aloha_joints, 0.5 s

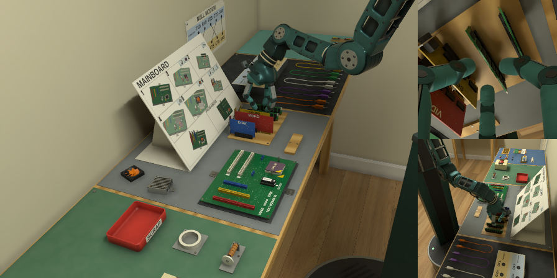R joints -10 15 80 34 -73 119, 487 133 58, 1 0 -100, -38 -93 0, 32, tips 0 -24 152, 21 12 152, -21 12 153. Torso joints 811. Base. Camera -546 805 723, 77 -35 -54, -45 -89 -7
[-0.178, 0.259, 1.393, 0.599, -1.282, 2.069, 0.22, 0.000, -0.024, 0.152, 0.021, 0.012, 0.152, -0.021, 0.012, 0.153, 0.811, 0.000, 0.000, 0.000]

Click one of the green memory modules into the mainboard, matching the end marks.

[-0.175, 0.268, 1.303, 0.617, -1.223, 2.019, 0.11, 0.000, -0.016, 0.152, 0.015, 0.009, 0.152, -0.012, 0.007, 0.153, 0.811, 0.000, 0.000, 0.000]
